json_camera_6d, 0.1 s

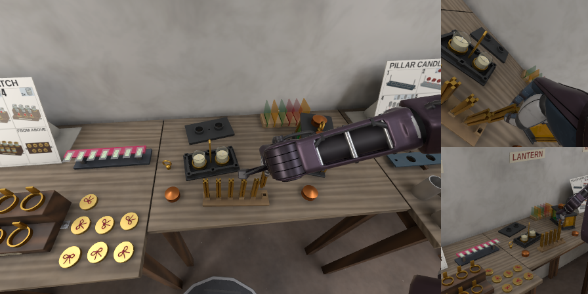R 128 63 539, 14 64 76, 0 -76 65, 3, tips 13 28 105, 14 50 106, 6 37 57, -8 34 51, -18 33 46. Base. Head 4 50. Camera 590, 0 -65 -76
{"arm": {"position": [0.128, 0.063, 0.539], "rotation": [-0.990, 0.093, 0.103, -0.004, -0.763, 0.646], "gripper": 0.003, "thumb": [0.013, 0.028, 0.105], "index": [0.014, 0.050, 0.106], "middle": [0.006, 0.037, 0.057], "ring": [-0.008, 0.034, 0.051], "little": [-0.018, 0.033, 0.046]}, "base": [0.000, 0.000, 0.000], "head": [0.069, 0.869]}

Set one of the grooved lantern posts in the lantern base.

{"arm": {"position": [0.104, 0.025, 0.566], "rotation": [-0.989, 0.128, 0.072, -0.051, -0.762, 0.646], "gripper": 0.000, "thumb": [0.014, 0.038, 0.102], "index": [0.015, 0.040, 0.103], "middle": [0.005, 0.037, 0.055], "ring": [-0.009, 0.034, 0.050], "little": [-0.018, 0.033, 0.045]}, "base": [0.000, 0.000, -0.001], "head": [0.069, 0.869]}
